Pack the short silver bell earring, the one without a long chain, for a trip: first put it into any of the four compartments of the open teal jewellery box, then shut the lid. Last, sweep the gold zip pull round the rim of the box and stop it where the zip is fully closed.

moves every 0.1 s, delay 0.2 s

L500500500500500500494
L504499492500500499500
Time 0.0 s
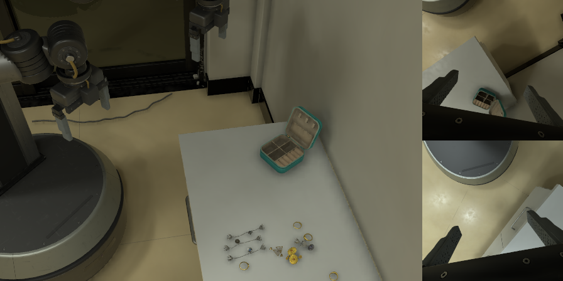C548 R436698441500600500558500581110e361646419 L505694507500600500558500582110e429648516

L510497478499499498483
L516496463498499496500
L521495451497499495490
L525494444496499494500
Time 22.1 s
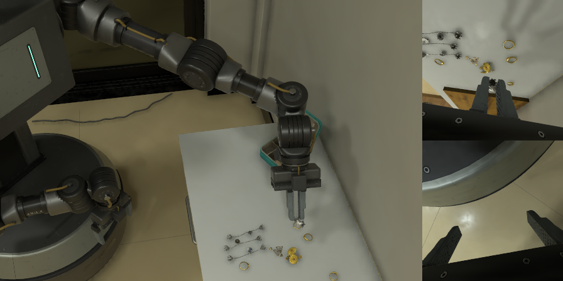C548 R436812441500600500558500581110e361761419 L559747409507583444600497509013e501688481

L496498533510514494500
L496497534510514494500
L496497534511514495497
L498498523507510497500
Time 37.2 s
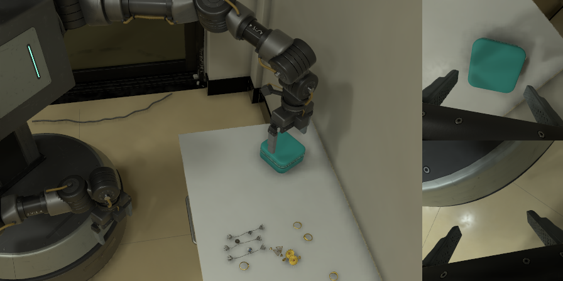C548 R436812441500600500558500581110e361761419 L561746471500600499579501561110e510661505

hold
hold
hold
L500510499
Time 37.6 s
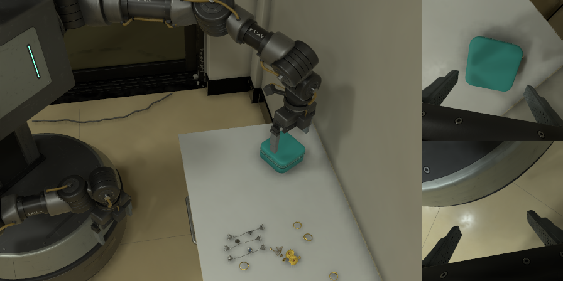C548 R436812441500600500558500581110e361761419 L561745471500600500579500562110e509661501

L499520499
L499526499
L500525499
L499525498
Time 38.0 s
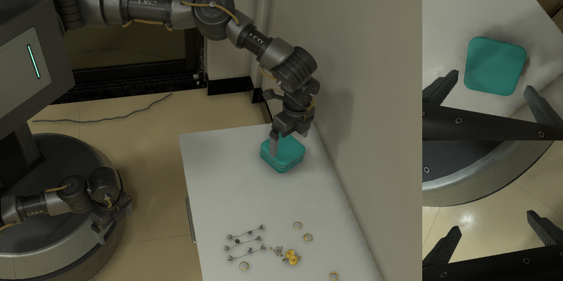C548 R436812441500600500558500581110e361761419 L561751470500600500579500561110e509664500

L499523499
L500514500
L500505500
hold
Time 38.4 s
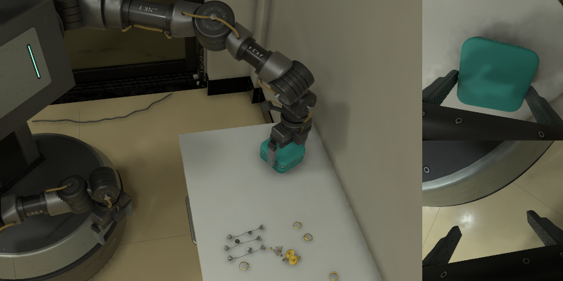C548 R436812441500600500558500581110e361761419 L561760470500600500579500562110e509671498

L500500499500500500486
L500500500
hold
hold
hold
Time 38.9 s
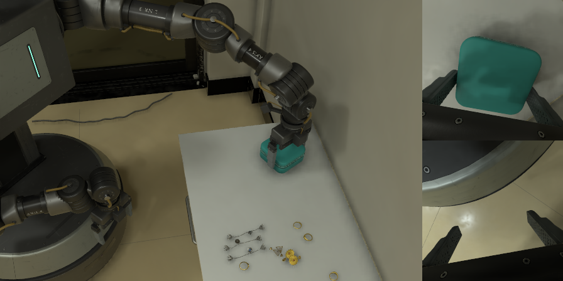C548 R436812441500600500558500581110e361761419 L561761470500600500579500562104e509672498

hold
L490500503
L481500506
L476500509
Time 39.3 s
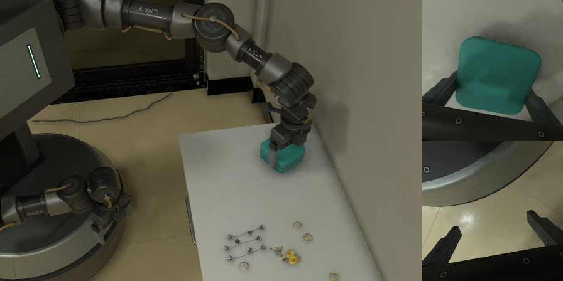C548 R436812441500600500558500581110e361761419 L560761470500600500579500562100e509672498

L479499507
L486499504
hold
hold
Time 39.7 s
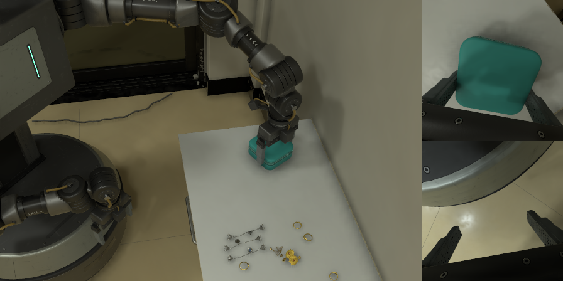C548 R436812441500600500558500581110e361761419 L552761473500600500579500562100e511669512

hold
L500500500500500500510
hold
hold
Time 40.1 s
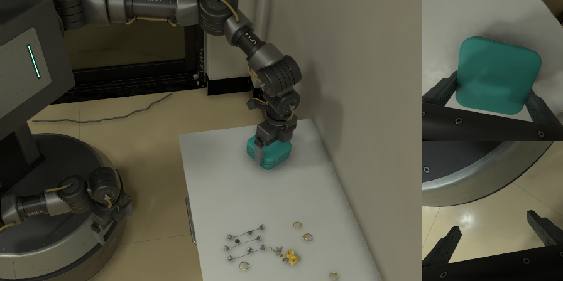C548 R436812441500600500558500581110e361761419 L551761473500600500579500562100e511669513

hold
L500491501
L500477501
L500467501500507500495
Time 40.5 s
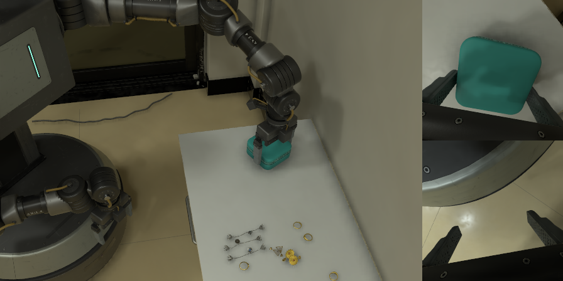C548 R436812441500600500558500581110e361761419 L551761473500600500579500562110e511669513

L500468503500518500500
L501477505500531500488e498477505
L501488507500541500500
L501495508501547500492
